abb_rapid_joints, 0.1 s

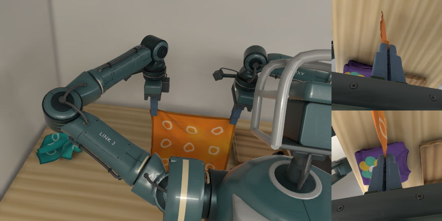R joints 120 8 -91 89 -60 89 -8, 380 57 1113, 1 8 -100, 100 -1 0, 2. L joints 139 64 -115 108 118 -100 133, 384 304 1112, 0 -7 -100, 100 0 0, 2. Torso joints 360. Base. Camera -427 264 1675, 82 0 -57, 6 -99 8
T_ROB_R: MoveAbsJ [120.0,8.0,-90.7,88.7,-60.0,89.5,-8.0], vmax, fine, tool0;
T_ROB_R: g_MoveTo 1.8;
T_ROB_L: MoveAbsJ [139.0,64.0,-114.9,108.0,118.1,-100.0,132.5], vmax, fine, tool0;
T_ROB_L: g_MoveTo 1.8;
Set_torso [360.4];
Set_base [0.0,0.0,0.0];

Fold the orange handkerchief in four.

T_ROB_R: MoveAbsJ [118.7,7.2,-91.6,88.6,-61.2,88.2,-7.8], vmax, fine, tool0;
T_ROB_R: g_MoveTo 0.0;
T_ROB_L: MoveAbsJ [137.6,65.5,-115.6,108.6,116.2,-99.0,131.6], vmax, fine, tool0;
T_ROB_L: g_MoveTo 0.2;
